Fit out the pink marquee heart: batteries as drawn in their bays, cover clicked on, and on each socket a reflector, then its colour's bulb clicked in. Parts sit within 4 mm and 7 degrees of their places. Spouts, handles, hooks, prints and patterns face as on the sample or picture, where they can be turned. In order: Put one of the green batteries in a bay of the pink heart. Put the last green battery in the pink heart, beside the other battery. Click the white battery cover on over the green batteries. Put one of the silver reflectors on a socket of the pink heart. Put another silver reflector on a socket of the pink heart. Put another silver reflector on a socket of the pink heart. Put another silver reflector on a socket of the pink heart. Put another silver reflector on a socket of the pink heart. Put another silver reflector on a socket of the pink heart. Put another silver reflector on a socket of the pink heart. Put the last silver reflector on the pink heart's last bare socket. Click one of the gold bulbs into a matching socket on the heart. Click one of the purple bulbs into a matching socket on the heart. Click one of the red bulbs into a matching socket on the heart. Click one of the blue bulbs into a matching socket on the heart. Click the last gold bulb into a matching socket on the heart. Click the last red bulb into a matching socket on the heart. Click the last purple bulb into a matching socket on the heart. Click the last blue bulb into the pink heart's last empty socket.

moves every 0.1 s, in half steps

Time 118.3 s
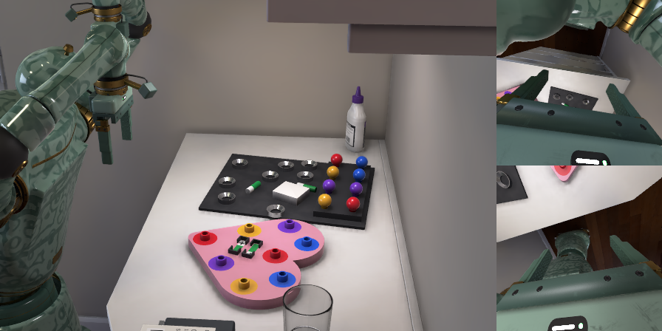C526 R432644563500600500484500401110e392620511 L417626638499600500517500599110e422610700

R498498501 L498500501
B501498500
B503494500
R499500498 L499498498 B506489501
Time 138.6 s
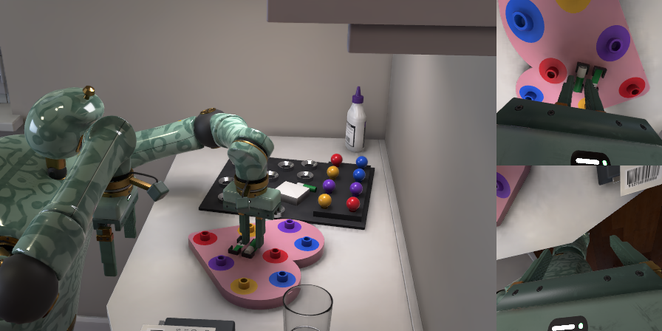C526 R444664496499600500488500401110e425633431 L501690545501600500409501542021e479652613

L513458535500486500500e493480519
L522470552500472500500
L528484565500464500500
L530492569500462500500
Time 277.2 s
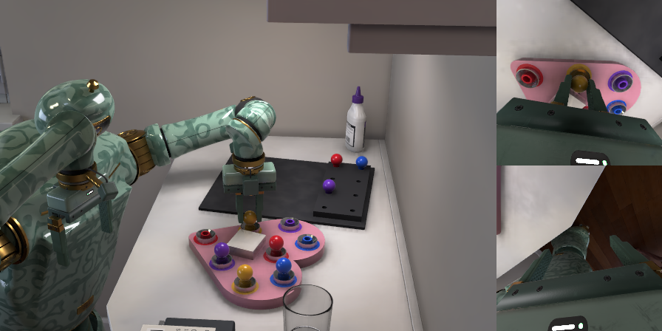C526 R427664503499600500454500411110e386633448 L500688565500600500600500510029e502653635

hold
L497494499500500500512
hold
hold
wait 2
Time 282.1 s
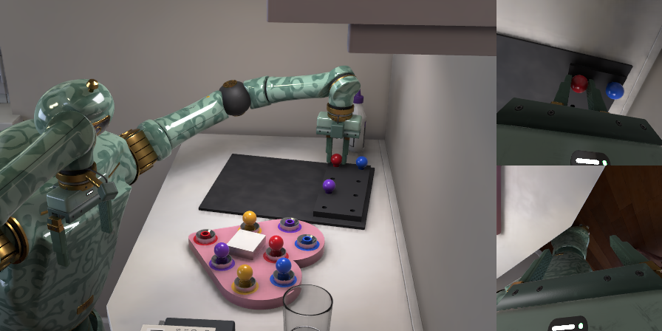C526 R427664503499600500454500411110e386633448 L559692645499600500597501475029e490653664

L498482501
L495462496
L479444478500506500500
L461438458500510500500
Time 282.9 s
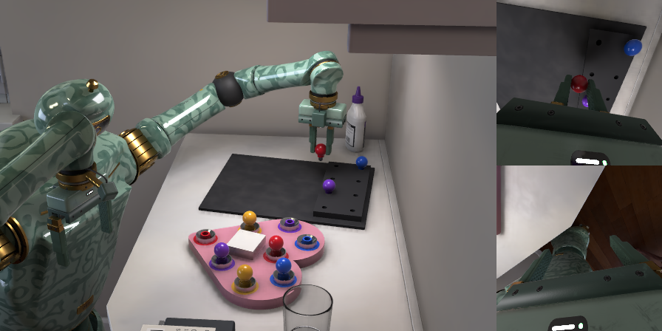C526 R427664503499600500454500411110e386633448 L544677630501600501594500465029e486647667

L424496420498514501500
L424498420499512503500
L426500419499512503500
L426500419498514501500e509492485
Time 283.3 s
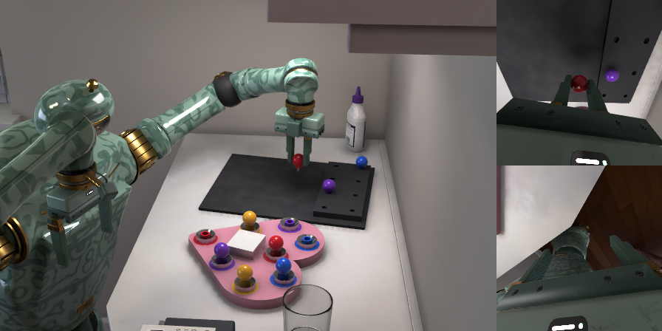C526 R427664503499600500454500411110e386633448 L529677613501600501590500456029e487647667

L424500420498514501500
L423498419498514501500
L426500419498512501500
L426500419499512503500
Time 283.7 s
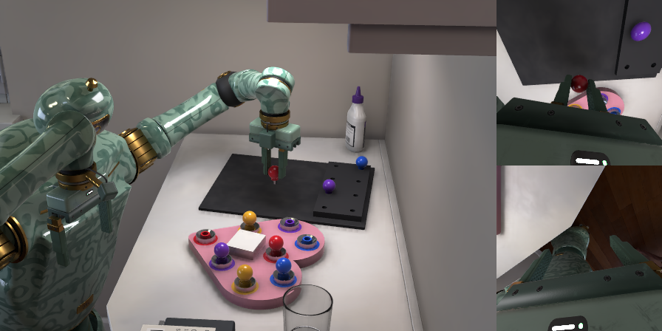C526 R427664503499600500454500411110e386633448 L513677596501600501585500448029e490645661

L424500420499512503500
L426500419498514501500
L426500419498514501500
L425500417498514501500
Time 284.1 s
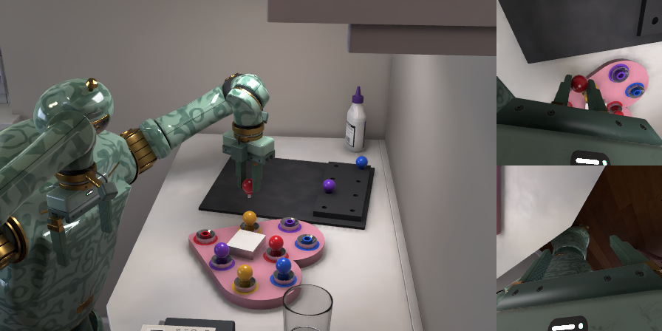C526 R427664503499600500454500411110e386632448 L500677582500600501581500441029e495643650

L425500417500512500500
L428500418498512501500
L427502421498514501500e512488416
L432508425498514501500
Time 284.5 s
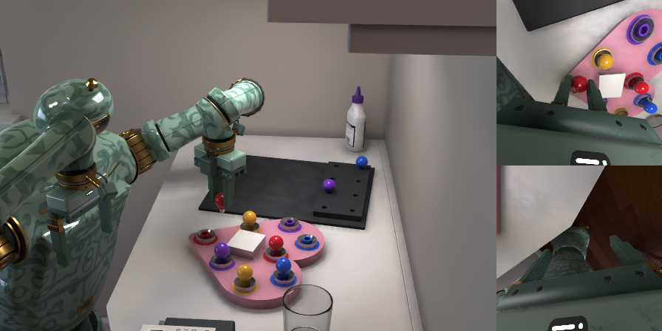C526 R427664503499600500454500411110e386633448 L483677563500600501574500433029e498640632

L452520448
L476530475
L493522493
L497508499
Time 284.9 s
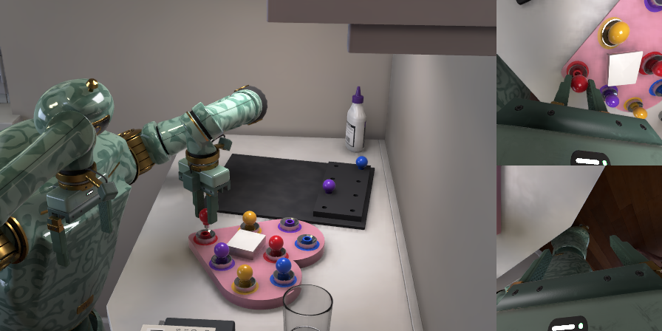C526 R427664503499600500454500411110e386633448 L476682556500600500572500430029e500642624

L497500499
hold
hold
L497502502
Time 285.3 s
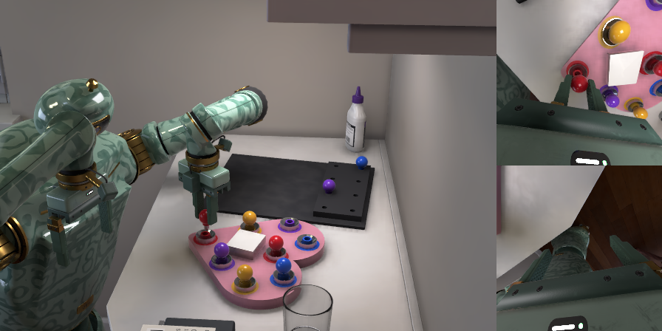C526 R427664503499600500454500411110e386633448 L476682556500600500572500430029e500642624

L494504502
L494506502
L497510502
L497516502
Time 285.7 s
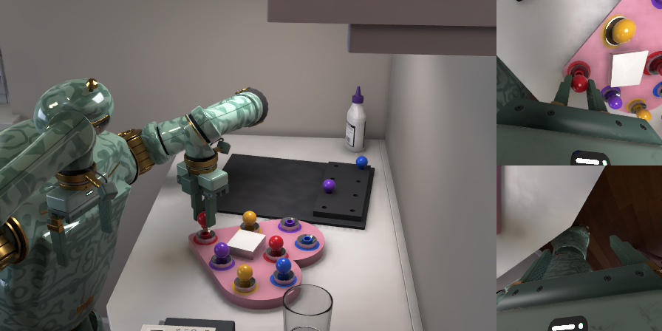C526 R427664503499600500454500411110e386633448 L475684557500600500572500430029e500643624

L498524501
L498526501
L497526502
L498524504
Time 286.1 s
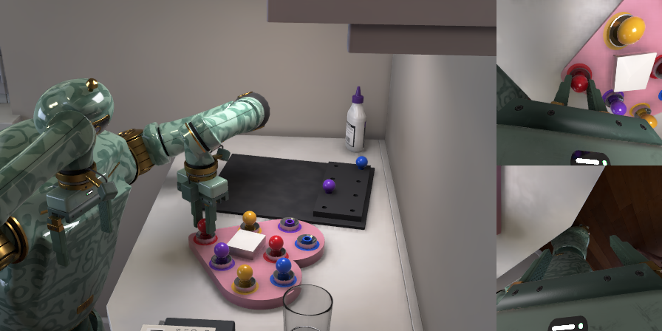C526 R427664503500600500454500411110e386633448 L475688557500600500572500430029e501646624

L496530505
L496532505
L496528505
L497518502
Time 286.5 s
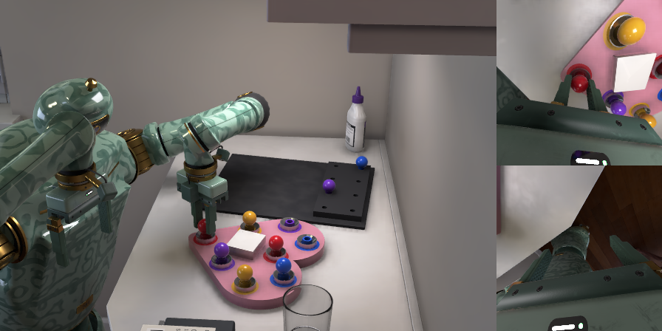C526 R426664503499600500454500411110e386633448 L475689557501600499572499431029e502646624

L498506501
L498498501
L497492499
L497490499
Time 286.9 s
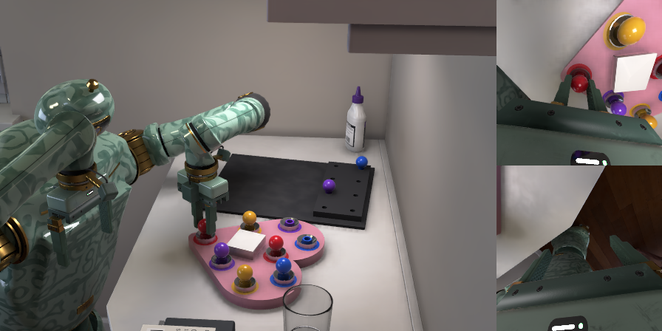C526 R427664503499600500454500411110e386633448 L475688557500600500572500431029e502646624

hold
L498494501
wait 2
L498498501
L498500501
